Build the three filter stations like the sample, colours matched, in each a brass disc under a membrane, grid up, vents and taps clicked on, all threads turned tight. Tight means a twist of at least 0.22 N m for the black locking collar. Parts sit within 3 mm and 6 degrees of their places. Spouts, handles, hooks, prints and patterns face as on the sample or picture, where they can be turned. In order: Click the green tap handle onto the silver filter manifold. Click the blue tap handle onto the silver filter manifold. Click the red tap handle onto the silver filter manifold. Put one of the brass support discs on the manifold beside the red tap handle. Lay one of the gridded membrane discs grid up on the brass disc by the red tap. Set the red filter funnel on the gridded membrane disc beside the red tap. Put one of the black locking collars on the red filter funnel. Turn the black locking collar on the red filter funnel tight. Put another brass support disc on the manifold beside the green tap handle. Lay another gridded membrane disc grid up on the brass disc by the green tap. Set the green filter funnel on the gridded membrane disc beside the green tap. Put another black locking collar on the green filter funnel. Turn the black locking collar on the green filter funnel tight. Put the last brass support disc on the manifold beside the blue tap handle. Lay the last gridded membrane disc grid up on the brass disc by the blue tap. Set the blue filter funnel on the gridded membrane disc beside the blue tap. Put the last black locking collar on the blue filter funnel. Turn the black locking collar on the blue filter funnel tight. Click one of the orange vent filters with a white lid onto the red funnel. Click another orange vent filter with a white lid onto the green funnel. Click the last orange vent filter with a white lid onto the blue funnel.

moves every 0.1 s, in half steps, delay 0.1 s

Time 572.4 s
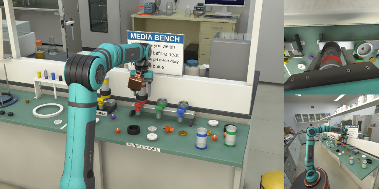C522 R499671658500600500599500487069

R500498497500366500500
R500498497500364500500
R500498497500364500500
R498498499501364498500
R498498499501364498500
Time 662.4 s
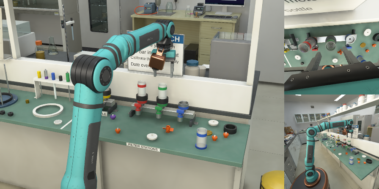C522 R526640647500600500598500481070

R586536426500430500500
R598564416500420500500
R604576412500416500500
R605580411501414498500
R605580411500414497500
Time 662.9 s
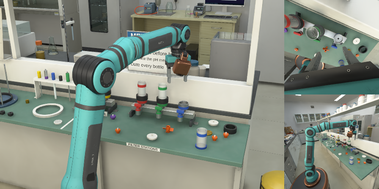C522 R544646633499600500596501529070

R603580409500414497500
R602580411500416497500
R600584414498420499500
R592586420498426499500
R570578439500442497500
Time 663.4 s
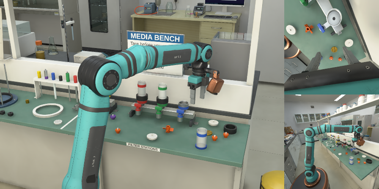C522 R566663615499600500561500579070

R546564458500460497500
R521538478
hold
R501502496500498500500
R498498499
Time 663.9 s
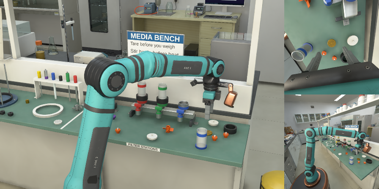C522 R576676606500600500536500593070

hold
hold
hold
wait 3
R497496500500500500480
hold
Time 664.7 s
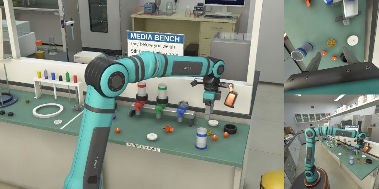C522 R576676606500600500536500593070

hold
hold
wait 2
R498542499
R500584497
R500604497
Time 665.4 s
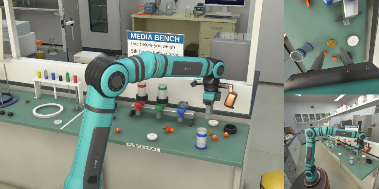C522 R576679607500600500536500593050

R498586499
R497558497
R496540499
R498530499
R498526499
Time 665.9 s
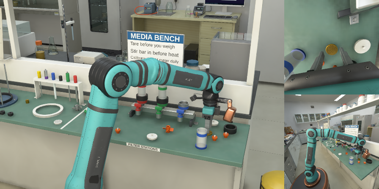C522 R576695606499600500536500593050

R498518499
hold
hold
hold
R498496499501500498485
hold
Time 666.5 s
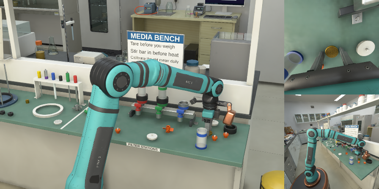C522 R576698606499600500536500593050

hold
hold
hold
R497498500498500499493
R497498500498500499504
hold
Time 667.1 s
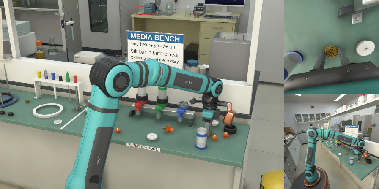C522 R576698606500600500536500593040

hold
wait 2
R498466499
R498434499
R497390500
R493368502
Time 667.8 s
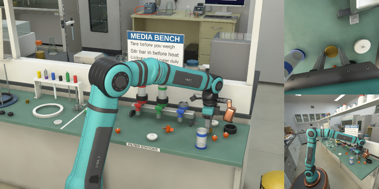C522 R576692606500600500536500593040

R482364518500496500500
R466376537500492500500
R446402567500486500500
R426424590502484501500
R413442605502480501500
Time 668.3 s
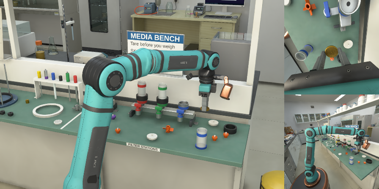C522 R571668614501600500531500595040

R408454611502480501500
R415472603500480500500
R423490590500484500500
R447514562502488501500
R466530537
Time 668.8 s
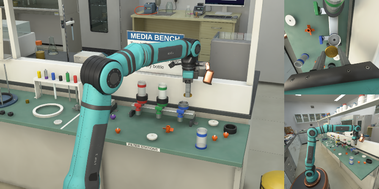C522 R553661635501600499518500598040

R484528515502496501500
hold
R497502500500500500500
hold
hold
hold
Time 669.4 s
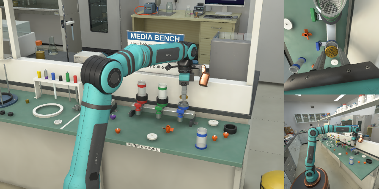C522 R551666638500600500516500599040

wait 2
R498512499
R498528499
R498534499
R498528499
R498520499
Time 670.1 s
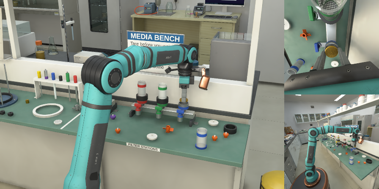C522 R551670638500600500516500599040

R498518499
hold
hold
hold
R498500499500500500510
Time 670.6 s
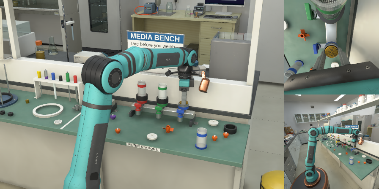C522 R551673638500600500516500599040

hold
hold
hold
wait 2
R497464497
R491428498
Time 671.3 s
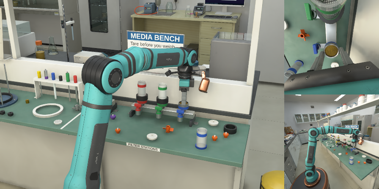C522 R551673638500600500516500599050

R469386500500496500500
R439370501501492498500
R402378501500488500500
R374400500500484500500
R350436501500480500500
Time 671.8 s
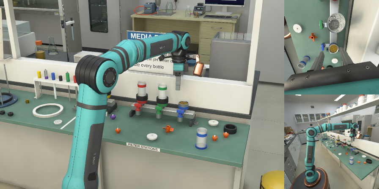C522 R540651638500600500511500599050

R338468502500478500500
R331498501500476500500
R333516499500476500500
R334530500499474502500
R334538500500472503500
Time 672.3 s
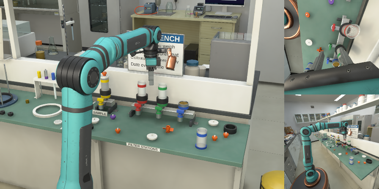C522 R507647638501600500495500600050

R334542500500472503500
R335546499502472501500
R337546500502472501500
R337548500502470501500
R337548500500470503500
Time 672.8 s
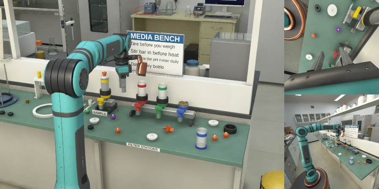C522 R473656638501600500475500597050

R337548500499468502500
R337546500499468502500
R337546500502468501500
R336546502502470501500
R337548500502470501500
